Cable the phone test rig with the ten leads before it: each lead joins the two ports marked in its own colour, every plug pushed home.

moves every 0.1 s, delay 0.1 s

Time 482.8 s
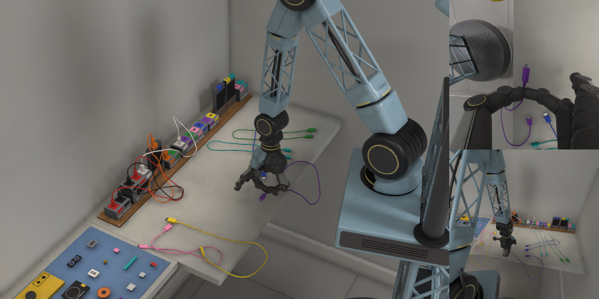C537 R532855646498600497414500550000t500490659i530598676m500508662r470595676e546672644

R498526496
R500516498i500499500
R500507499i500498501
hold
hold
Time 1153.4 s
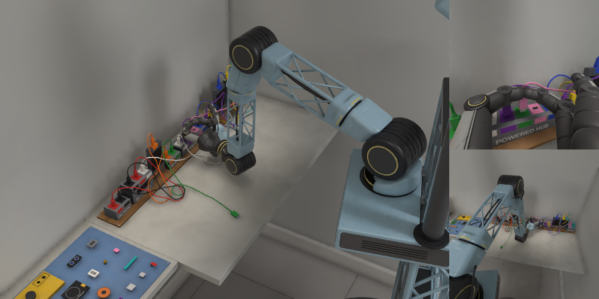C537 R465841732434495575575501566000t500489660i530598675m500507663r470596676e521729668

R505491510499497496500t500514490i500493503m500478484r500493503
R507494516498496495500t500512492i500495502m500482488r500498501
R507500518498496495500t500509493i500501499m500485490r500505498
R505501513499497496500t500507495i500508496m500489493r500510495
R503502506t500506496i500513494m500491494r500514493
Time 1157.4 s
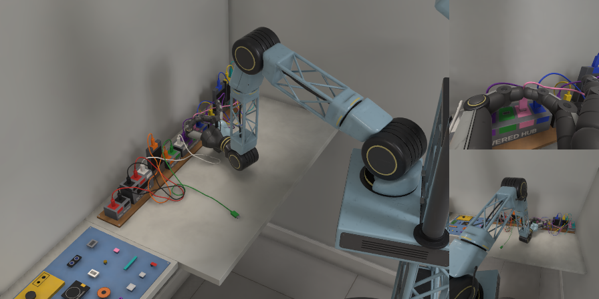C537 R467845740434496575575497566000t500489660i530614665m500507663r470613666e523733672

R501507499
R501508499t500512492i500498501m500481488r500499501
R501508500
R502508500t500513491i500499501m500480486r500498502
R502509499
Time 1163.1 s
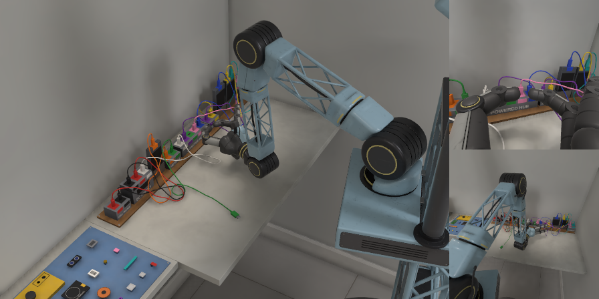C537 R484840724433496575575497566013t500481658i530622659m500517660r470625657e523727670

R490500486e492500490
R490499483
R491497482
R494496484
R497497488
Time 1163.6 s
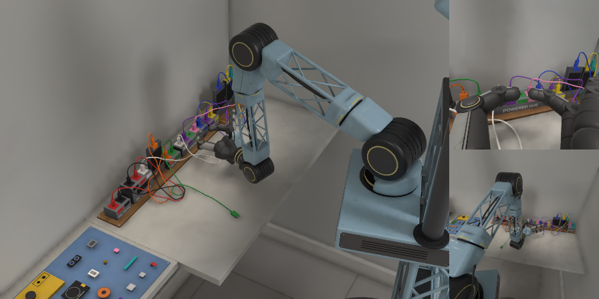C537 R479839716434496575575497566013t500481658i530622659m500517660r470625657e520726666

R499498494
hold
hold
hold
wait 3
R504493492499500499500t500499500
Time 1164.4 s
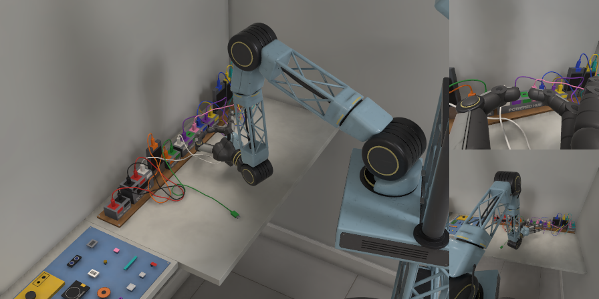C537 R479839713434496575575497566013t500481658i530622659m500517660r470625657e520725665

R509487482496499498500
R513485470489497495500
R515489463482495492500
R515492460479494489500
R514496460477494487500e535440489
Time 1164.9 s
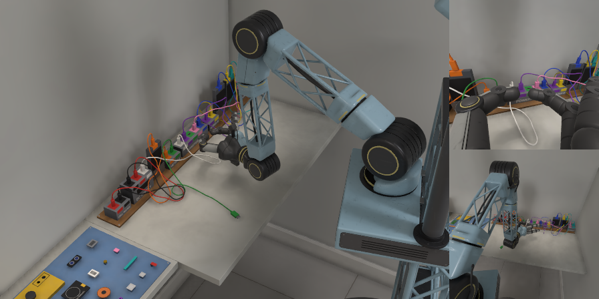C537 R484834700431515571572504570014t500480658i530622659m500517660r470625657e527705660

R512499460477494486500e539440487
R512501462477495485500e538443481
R511503463478496483500
R510504464478497482500
R510505465479498481500
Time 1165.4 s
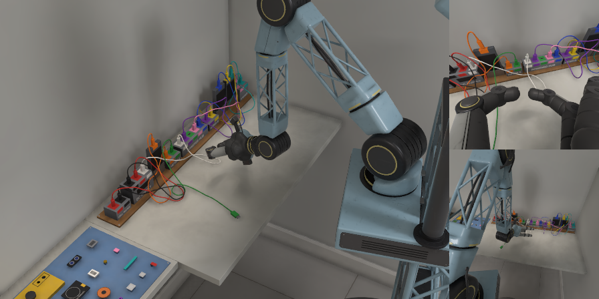C537 R491835680436556552569513571014t500480658i530622659m500517660r470625657e545678650

R510506465480498481500
R510507465481499480500
R509508466483499480500
R507508467484500480500
R506509470486500481500
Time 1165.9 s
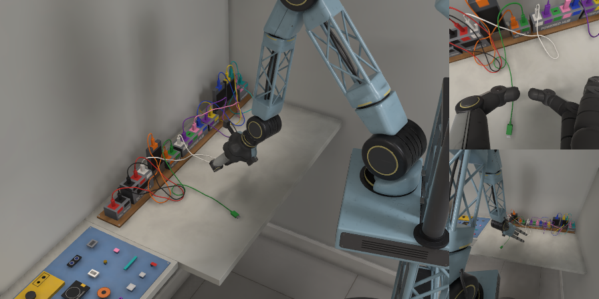C537 R497839662459587528572513568014t500480658i530622659m500517660r470625657e551665636

R504508475489500484500
R504508479492500486500
R504508480494501487500
R503508480494501488500
R503510480494501487500e475510468
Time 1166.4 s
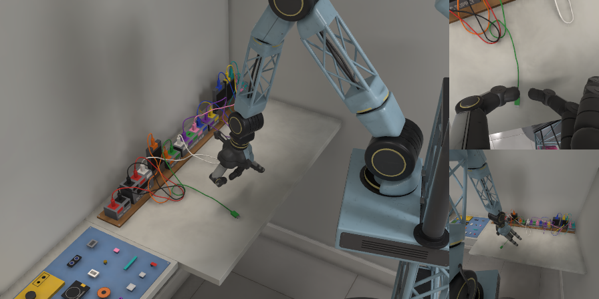C537 R500844649483598513576504565014t500480658i530622659m500517660r470625657e541666618

R505517476494501484500e469518470
R507526469494501481500
R506527473495501485500
R504522485
R502513496499500498500
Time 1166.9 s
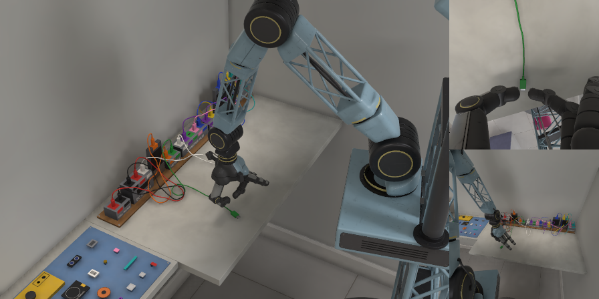C537 R503854636509600504576491564014t500480658i530622659m500517660r470625657e526677607

R501506499
R499501499500500500500
hold
hold
hold
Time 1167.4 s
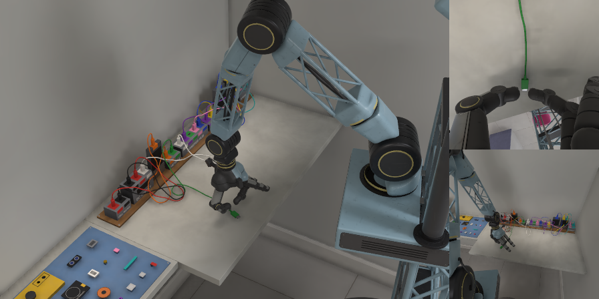C537 R504857636510599503576490564014t500480658i530622659m500517660r470625657e525678607

hold
R499504503499500500500
R498508506
R497511508498500500500
R497510508498499500500
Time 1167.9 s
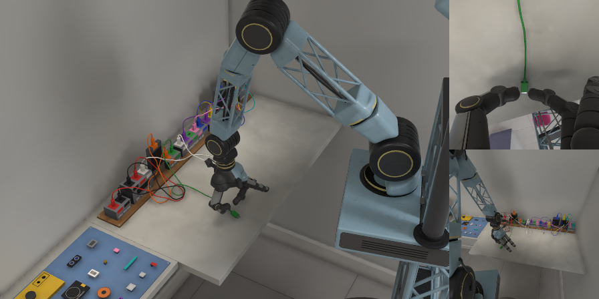C537 R503859637510599502576491564014t500480658i530622659m500517660r470625657e524679609

R498510507498499499500
R498510506
R498510503499500500500
R500509502
R500507501
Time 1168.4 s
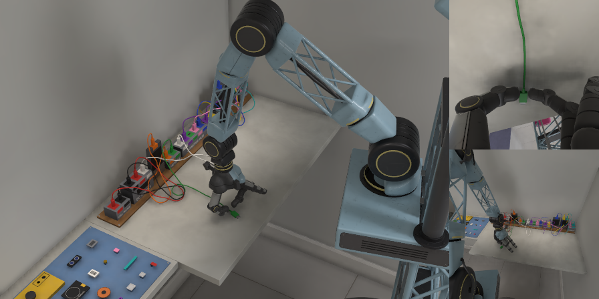C537 R502864640511599500576492565014t500480658i530622659m500517660r470625657e521684615

R500507500
R500506499
R500505500
R499504500
R500504501t500500501
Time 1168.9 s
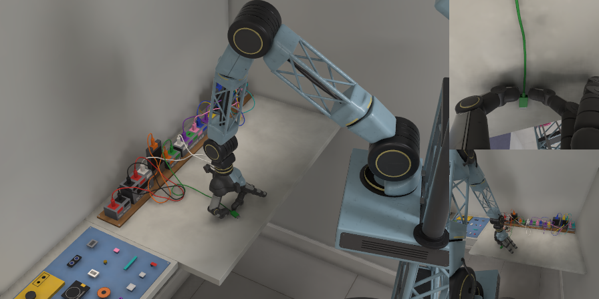C537 R502867640510599499576493565014t500481657i530622659m500517660r470625657e519687617

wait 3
Rt500499503
hold
Rt500498503
Rt500498503
Rt500498504
hold
R500502501t500497504
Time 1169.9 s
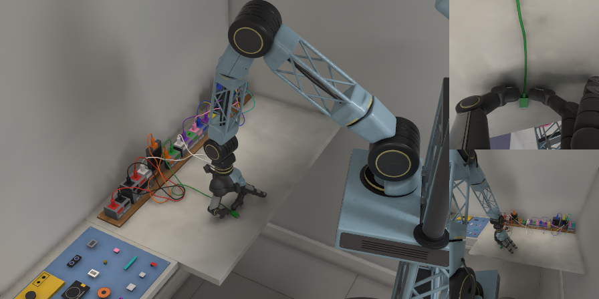C537 R502867640510600499576493565013t500481657i530622659m500517660r470625657e519687618

Rt500499502i500503497m500498500
Rt500504501m500495500
Rm500495500
Ri500503497m500495500
Rt500503501m500495500
Rt500503501m500495500
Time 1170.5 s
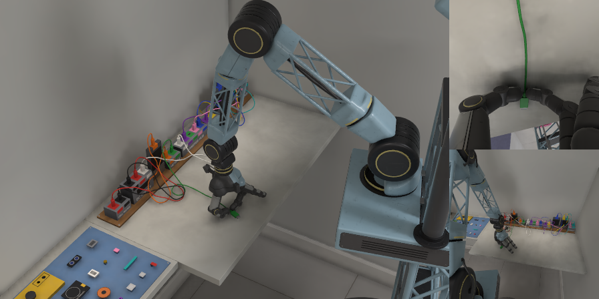C537 R502867640510599499576493565004t500485657i530621660m500512660r470625657e519687617

Rt500503501m500496500
Rt500503501m500497500
Rt500502499i500503498m500494497r500498501
Ri500501499r500497502
Rt500502499m500494497r500497502
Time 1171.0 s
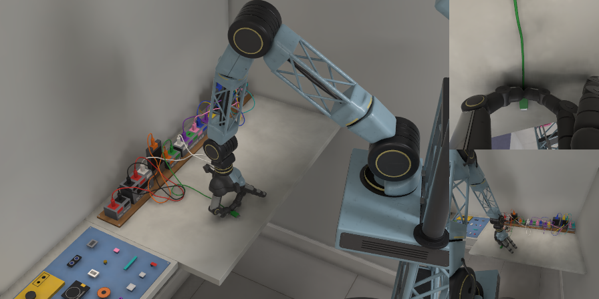C537 R502867640510599499576493565000t500488657i530622660m500508660r470623658e519687617

Ri500498502m500494497r500496504
Rt500503499i500496503m500493497
R501499500m500492496r500495504
R501496500t500504498r500499501
R501493500i500496503m500491495r500499500
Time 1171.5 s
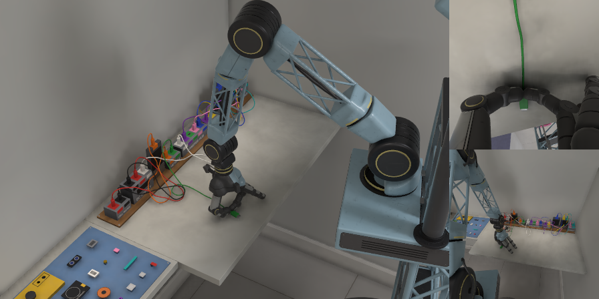C537 R502867640510599499576493565000t500487657i530618663m500507660r470618663e520686617

R500490500t500503499m500495497r500499501
R500487500
R500484500r500497502
R501481500r500501499
R501480501
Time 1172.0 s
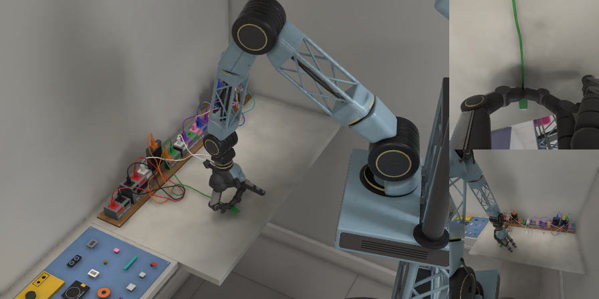C537 R502860640510599500576492565000t500487658i530614665m500507660r470615665e524681614

R500480500r500499500
R500483500
R500490500
hold
hold
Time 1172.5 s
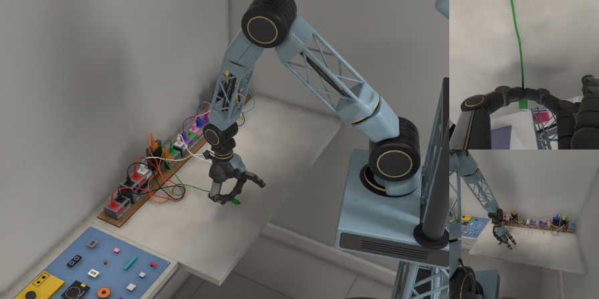C537 R502852640510599500576492565000t500487658i530614665m500507660r470615665e528676611

hold
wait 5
R500499500
hold
R500499500
R500499500
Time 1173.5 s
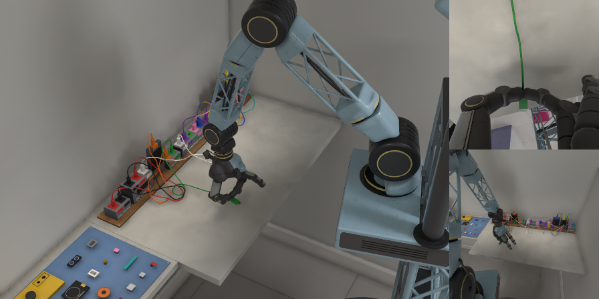C537 R502852640510599500576492565000t500487658i530614665m500507660r470615665e528676611

hold
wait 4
R500505500
R500512500
R500519500
R500522500
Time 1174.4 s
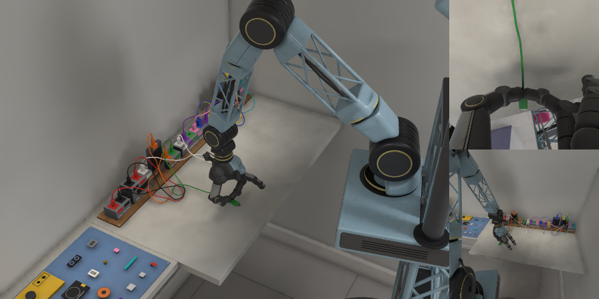C537 R502857640511599500576492565000t500487658i530614665m500507660r470615665e525679612

R500521500
R500519500
R500515500
R500511500
R500507500
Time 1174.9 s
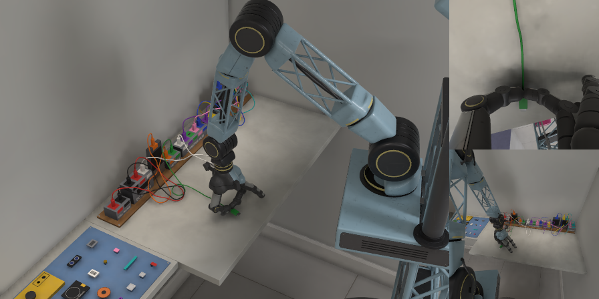C537 R502866640511599500576492565000t500487658i530614665m500507660r470615665e520686616

R501505500
R500503500t500500499i500503498m500498498r500503499
Rt500496500i500507494m500505499r500507495
Rt500493500i500509492m500510500r500509493
Rt500493501i500508494
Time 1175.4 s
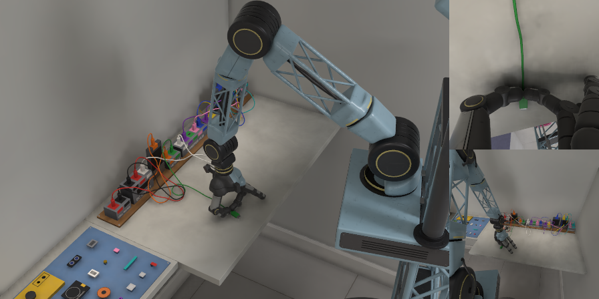C537 R502867640510599500576492565003t500485657i530620661m500511659r470621660e519687616

Rt500494501
Rt500495501
hold
Rt500497501
hold
Rt500498502
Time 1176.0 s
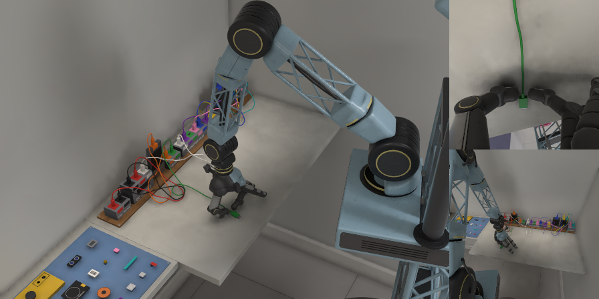C537 R502867640510599499576492565015t500479657i530625657m500517660r470625657e519687617

hold
Rt500499502
R500500500501499500500
R501500498504497499500
R501499496506495498500
R501501496t500500501
R501503499502499499500
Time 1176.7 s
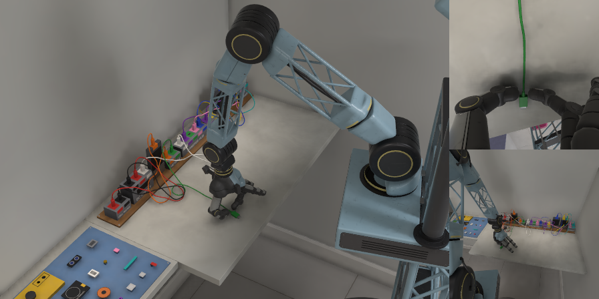C537 R502867639511599505572488568015t500479658i530625657m500517660r470625657e517687609

R502504501
R501505500t500500501
R501505500t500500501
hold
hold
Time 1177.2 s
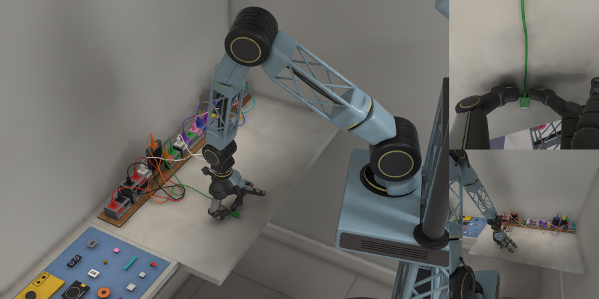C537 R502867639511599506572488568014t500481657i530625657m500517660r470625657e517687608

Rt500499503
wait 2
R502503501
Rt500500502m500498500
Rt500504501m500495500
Rm500495500
Rm500495500
Rt500503501m500495500
Rm500495500
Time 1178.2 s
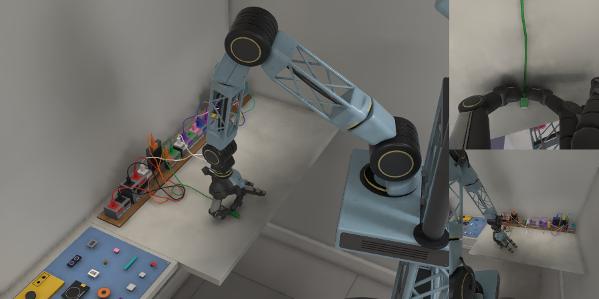C537 R502867639511599506572488568004t500485657i530625657m500512660r470625657e517687608

Rt500503501m500496500
Rt500503501
Rt500499501m500498499
Rt500502499i500497503m500493496r500498501
Ri500495505m500492496r500497503
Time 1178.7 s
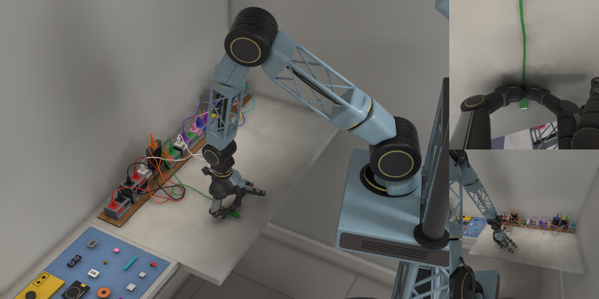C537 R502867639512599506572488568000t500487657i530625657m500509661r470625657e517687608

Rt500503499i500493506m500492496r500496503
Ri500497503m500492495r500494505
R501503500t500504498i500499501m500491495
Rm500490495r500495504
R502500500
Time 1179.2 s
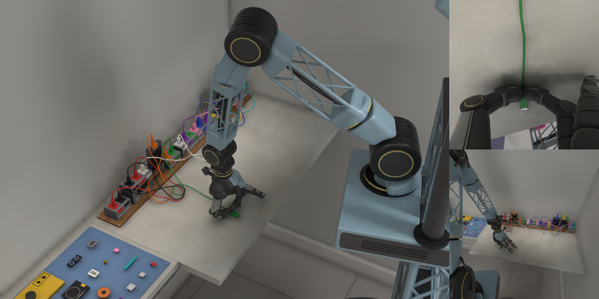C537 R502867639512599506572487568000t500487657i530618663m500507660r470617663e517687608

R502497500t500505498i500499500m500489494r500496502e502497501
R501494500t500507497m500488493r500497502e504495500
R500491500i500499501m500489493r500497502
R500487500t500504498i500493505m500492495r500497502
R500483500t500504498i500493505r500497502
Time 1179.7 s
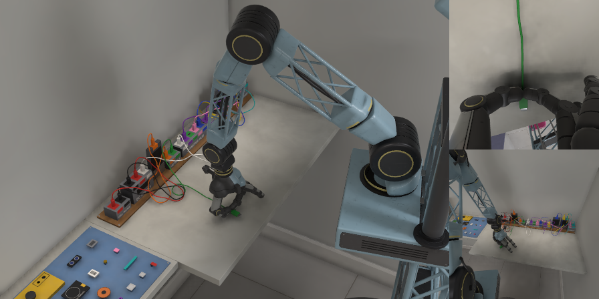C537 R502864639512599506572487568000t500487657i530618663m500507660r470612666e519684607

R500480501i500497502m500493496r500497502
R500480501t500503499i500499501m500495497r500501500
R500481500i500501499r500502499
R500484499i500501499r500503498
R501490500
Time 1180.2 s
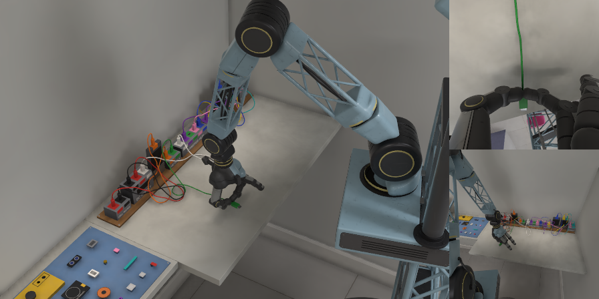C537 R502854639512599506572487568000t500487658i530612667m500507661r470612667e525677604

hold
hold
hold
Ri500501499r500501499
hold
hold
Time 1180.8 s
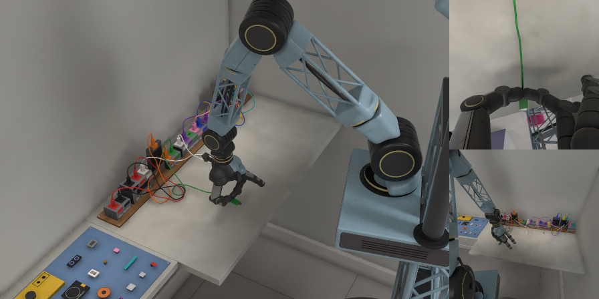C537 R502853639512599506572487568000t500487658i530614665m500507661r470614666e526676603

R498490506502499502500
R497480514504499505500
R494475529509498512500
R492476542515497519500
R491481546518497522500
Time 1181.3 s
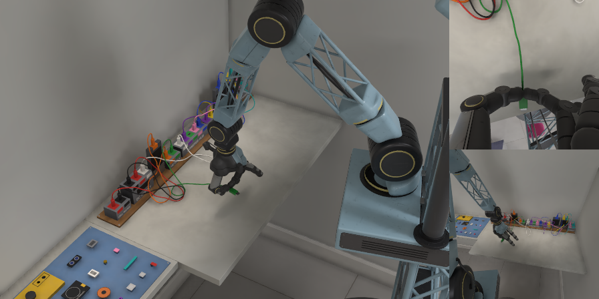C537 R499844651496598518572490569000t500487658i530614665m500507661r470614665e534669604

R492486542518497522500i500501500r500501500
R492490539517497521500i500501499r500501499
R491493539516497521500i500501499r500501499e496507524
R491495538516497520500i500501499r500501499e487516525
R490496537516497520500i500502499r500502498e480523527
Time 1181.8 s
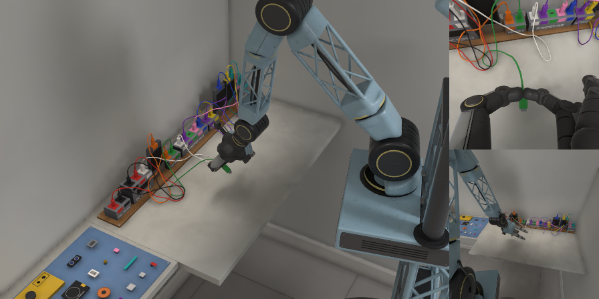C537 R494838672460581543570496571000t500487658i530615664m500507661r470615664e535670615

R490497538516497520500i500502499r500502499e475531529
R490500538516497521500
R490501538516497520500
R489502538516497520500
R488502540515497520500
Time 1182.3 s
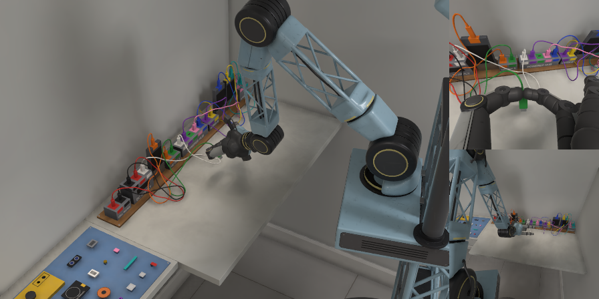C537 R488837692435549558567500575000t500487658i530618663m500507661r470618663e522689631

R486504541515497520500r500501499
R485505543515497520500e476566536
R483507544515497520500
R480508546515498519500
R476509548513498516500
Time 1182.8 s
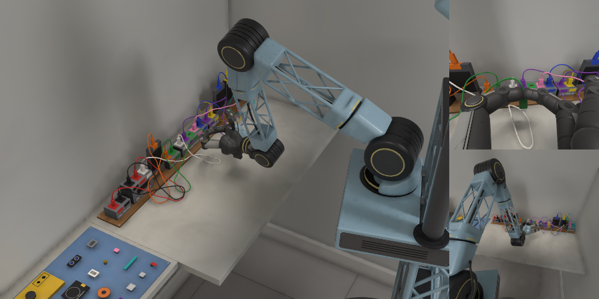C537 R478838715422509562562502578000t500487658i530617663m500507661r470618662e512720649

R473510546510498513500e496551526
R476508535506499508500e498534516
R482506521e499517507
R491502509
R497501502
